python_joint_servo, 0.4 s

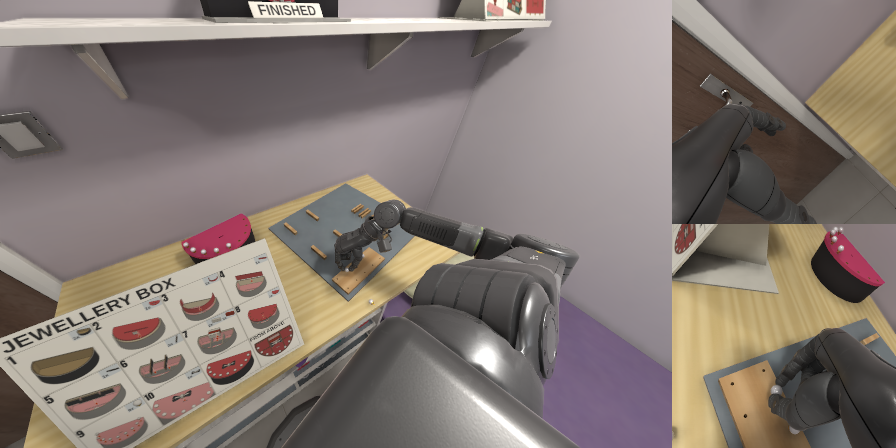R joints -34 61 23 113 89 -58 -33, 298 -385 52, -11 11 -99, 80 60 -2, 2, tips 15 34 124, 16 58 125, 7 44 65, -10 42 58, -22 41 52. L joints 86 40 -57 45 82 -74 -27, 657 377 281, -1 0 -100, -89 45 1, 96, tips 15 13 123, 23 -104 125, 6 -106 126, -10 -40 66, -21 -39 59. Torso joints 313. Base. Head -47 43. Camera 60 -61 628, 48 -54 -70, -73 -68 2
right.servo_j([-0.591, 1.070, 0.399, 1.970, 1.549, -1.016, -0.571])
right.gripper.move(0.002)
right.move_thumb(0.015, 0.034, 0.124)
right.move_index(0.016, 0.058, 0.125)
right.move_middle(0.007, 0.044, 0.065)
right.move_ring(-0.010, 0.042, 0.058)
right.move_little(-0.022, 0.041, 0.052)
left.servo_j([1.500, 0.691, -0.999, 0.778, 1.427, -1.294, -0.468])
left.gripper.move(0.096)
left.move_thumb(0.015, 0.013, 0.123)
left.move_index(0.023, -0.104, 0.125)
left.move_middle(0.006, -0.106, 0.126)
left.move_ring(-0.010, -0.040, 0.066)
left.move_little(-0.021, -0.039, 0.059)
torso.move(0.313)
base.move(0.000, 0.000, 0.000)
head.move(-0.826, 0.755)

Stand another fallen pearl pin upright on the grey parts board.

right.servo_j([-0.327, 1.115, 0.182, 1.670, 1.885, -1.210, -0.686])
right.gripper.move(0.000)
right.move_thumb(0.015, 0.038, 0.123)
right.move_index(0.016, 0.055, 0.124)
right.move_middle(0.007, 0.044, 0.067)
right.move_ring(-0.010, 0.041, 0.060)
right.move_little(-0.021, 0.041, 0.054)
left.servo_j([1.501, 0.691, -0.999, 0.776, 1.427, -1.294, -0.469])
left.move_index(0.023, -0.105, 0.125)
